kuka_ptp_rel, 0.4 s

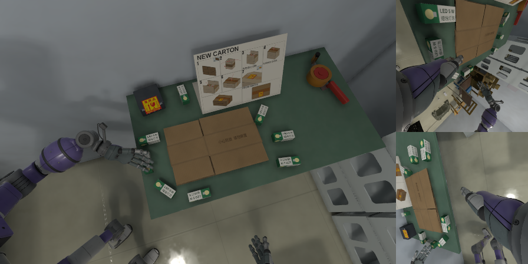R joints 60 59 -31 63 108 -80 62, 517 -351 156, -1 97 -22, 42 -20 -89, 28, tips 55 104 74, 26 141 100, 4 153 102, -18 145 97. L joints 29 38 -12 98 105 -65 81, 452 114 163, -1 -96 27, -42 25 87, 30, tips 55 -104 75, 27 -143 96, 4 -153 102, -18 -145 97. Torso joints 464. Base. Camera 478 -167 987, 26 23 -94, 67 -74 0

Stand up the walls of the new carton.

R: PTP_REL {A1 -0.06, A2 0.05, A3 0.01, A4 0.15, A5 0.01, A6 0.06, A7 0.08}
L: PTP_REL {A1 0.02, A2 -0.01, A3 0.02, A4 -0.09, A5 0.05, A6 -0.05, A7 -0.08}
L: GRIP(29.2)
SET_base({forward 28.2, left -66.2, turn_left 7.81})
